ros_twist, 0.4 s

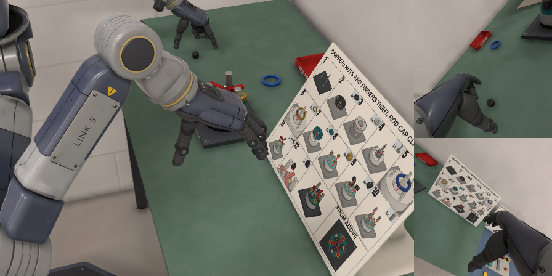R 375 -379 327, 0 0 -100, 100 0 0, 96, tips 15 -12 123, 21 106 124, 4 106 125, -13 107 122, -28 104 102. L 549 410 41, 0 0 -100, -95 32 0, 71, tips 15 11 123, 16 -106 124, 6 -43 79, -10 -40 66, -22 -39 60. Base. Camera 199 -973 865, 20 74 -64, 96 -28 -2

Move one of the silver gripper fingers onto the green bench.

right_twist: {linear: {x: 0.000, y: 0.000, z: 0.000}, angular: {x: 0.00, y: 0.00, z: 0.00}}
right_gripper: {position: 0.096}
right_thumb: {thumb_x: 0.000, thumb_y: 0.000, thumb_z: 0.000}
right_index: {index_x: 0.000, index_y: 0.000, index_z: 0.000}
right_middle: {middle_x: 0.000, middle_y: 0.000, middle_z: 0.000}
right_ring: {ring_x: 0.000, ring_y: 0.000, ring_z: 0.000}
right_little: {little_x: 0.000, little_y: 0.000, little_z: 0.000}
left_twist: {linear: {x: -0.001, y: 0.001, z: 0.006}, angular: {x: 0.00, y: 0.00, z: 0.00}}
left_gripper: {position: 0.071}
left_thumb: {thumb_x: 0.000, thumb_y: 0.000, thumb_z: 0.000}
left_index: {index_x: 0.000, index_y: 0.000, index_z: 0.000}
left_middle: {middle_x: -0.002, middle_y: -0.001, middle_z: -0.007}
left_ring: {ring_x: 0.000, ring_y: 0.000, ring_z: 0.000}
left_little: {little_x: 0.000, little_y: 0.000, little_z: 0.000}
cmd_vel: {linear: {x: 0.000, y: 0.000}, angular: {z: 0.000}}
